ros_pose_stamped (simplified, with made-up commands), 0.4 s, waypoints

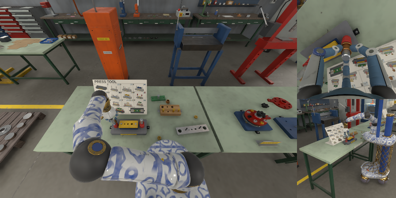R 355 402 964, -1 -2 -100, 88 48 -2, 21, tips 0 -19 145, 16 9 145, -16 9 145. Base. Head 0 50. Camera 17 152 1603, 65 0 -76, 0 -100 0
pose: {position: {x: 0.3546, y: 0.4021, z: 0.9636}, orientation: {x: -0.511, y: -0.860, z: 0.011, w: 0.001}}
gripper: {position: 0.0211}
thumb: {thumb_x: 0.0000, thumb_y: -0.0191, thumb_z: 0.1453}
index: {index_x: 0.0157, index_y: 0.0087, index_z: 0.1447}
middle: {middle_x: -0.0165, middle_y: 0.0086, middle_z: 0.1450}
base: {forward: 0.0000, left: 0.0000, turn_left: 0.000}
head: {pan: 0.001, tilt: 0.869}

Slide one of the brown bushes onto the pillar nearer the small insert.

pose: {position: {x: 0.3548, y: 0.4014, z: 0.9569}, orientation: {x: -0.511, y: -0.860, z: 0.010, w: 0.001}}
gripper: {position: 0.0253}
thumb: {thumb_x: 0.0000, thumb_y: -0.0216, thumb_z: 0.1457}
index: {index_x: 0.0181, index_y: 0.0096, index_z: 0.1450}
middle: {middle_x: -0.0182, middle_y: 0.0101, middle_z: 0.1453}
head: {pan: -0.001, tilt: 0.869}
